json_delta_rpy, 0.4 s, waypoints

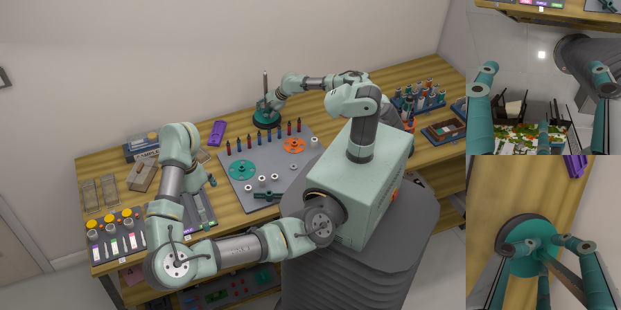R 636 -470 55, 54 6 -84, 65 -66 37, 29, tips 0 -13 147, 20 11 147, -27 16 146. L 338 302 463, 0 0 -100, 0 -100 0, 142, tips 0 82 147, 71 -41 147, -71 -41 147. Base. Camera -240 797 1429, 45 -52 -73, -81 -58 -8

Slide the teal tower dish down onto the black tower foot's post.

{"right": {"position": {"x": -1.0, "y": 0.4, "z": -14.9}, "rotation": {"roll": -0.1, "pitch": -0.1, "yaw": 0.0}, "grip": 0.10, "thumb": {"thumb_x": 0.0, "thumb_y": 2.9, "thumb_z": -1.2}, "index": {"index_x": 0.5, "index_y": 0.5, "index_z": -0.2}, "middle": {"middle_x": 5.7, "middle_y": -4.4, "middle_z": -2.0}}, "left": {"position": {"x": -0.2, "y": 0.1, "z": 0.0}, "rotation": {"roll": 0.0, "pitch": -0.1, "yaw": 0.0}}, "base": {"forward": 0.2, "left": 0.1, "turn_left": 0.0}}
